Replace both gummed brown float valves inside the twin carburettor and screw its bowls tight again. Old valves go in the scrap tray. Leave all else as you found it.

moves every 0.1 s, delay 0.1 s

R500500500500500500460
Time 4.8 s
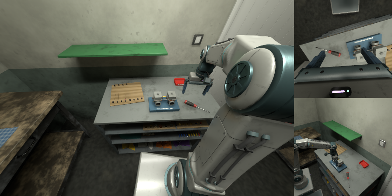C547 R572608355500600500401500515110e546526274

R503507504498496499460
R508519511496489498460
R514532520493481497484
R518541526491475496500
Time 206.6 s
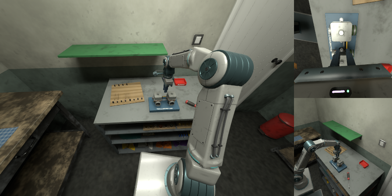C547 R538631386500600500492500600017e552540306

R505517500
R501506500500500499500
hold
hold
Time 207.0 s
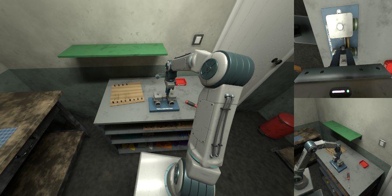C547 R540637386500600500497500600017e554540307

R500505499
R501510499
R500513499
R500514500
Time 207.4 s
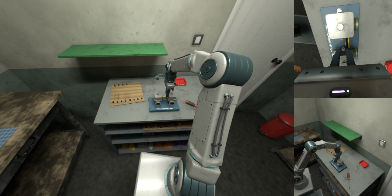C547 R540640385500600500496500600017e554541308

R500512500
R500509500
R500505500
hold
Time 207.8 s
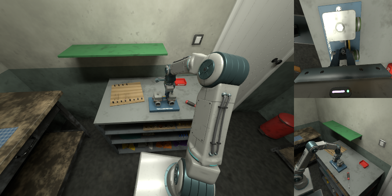C547 R540644385500600500496500600017e554542309

hold
R500499500499500501482
hold
R501500500500500500500
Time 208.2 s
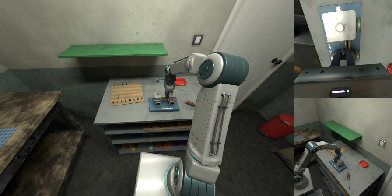C547 R540644385500600499496501600008e554542310

hold
hold
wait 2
R500496500
R500492500
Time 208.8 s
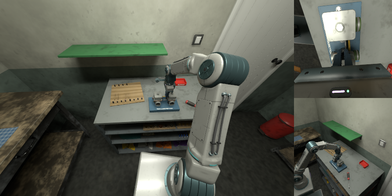C547 R540644385500600499496501600007e554542310

R500487499
R500484500
R499477500
R495470501
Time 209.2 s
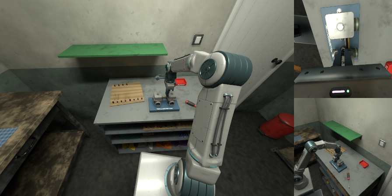C547 R540637385500600499496501600007e553540307

R482464504
R466465507
R453477509
R445490511e483509515
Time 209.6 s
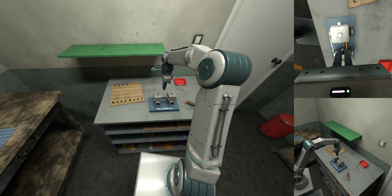C547 R530624388500600500496500600007e550539305

R442498512
R442500512
R441500511
R441500512
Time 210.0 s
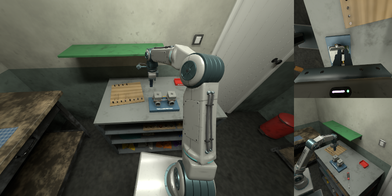C547 R503623393500600499496501600007e538545315

R442501512
R443504512
R447514511
R455528509
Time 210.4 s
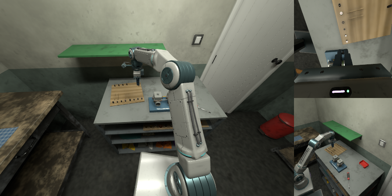C547 R481624398500600499496501600007e527553322

R471543506e485525516
R486553503
R497558501
R500556500
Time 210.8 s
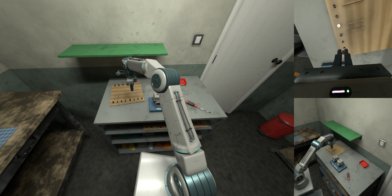C547 R470643400500600499496501600007e519564329

R500547500
R501535500
R501518499
R500505499
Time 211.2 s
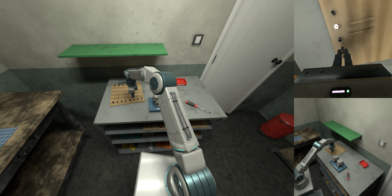C547 R470662400500600499496501600007e518570333

R500499500
hold
hold
R501501499
R501504499500500501500
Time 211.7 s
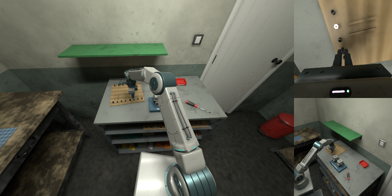C547 R470662400500600500496500600007e518571333

R501506499
R500507500
R500507500
R500507500
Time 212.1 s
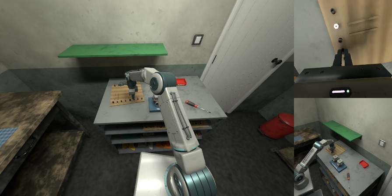C547 R471665400499600500496500600007e518571334

R500505500
hold
hold
hold
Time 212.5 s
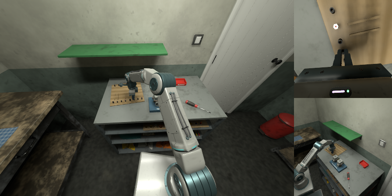C547 R470666400499600500496500600007e518572334

hold
hold
R500499500500500500511
hold
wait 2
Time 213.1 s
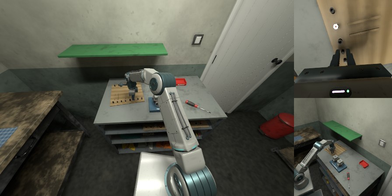C547 R470666400499600500496500600018e518572334

R500497500
R500492500
R500482500
R500472500
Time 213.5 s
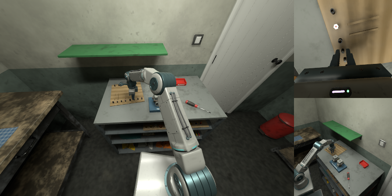C547 R470662400499600499496501600018e518571333

R503460499e508484492
R508449498e511479489
R521449497500500500540e517474485
R536458494500500500540e525471483
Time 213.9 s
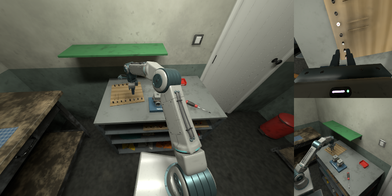C547 R474643399499600500496500600033e522562328

R551472492500500500540
R559483490500500500521
R561490489
R561492490499500499500
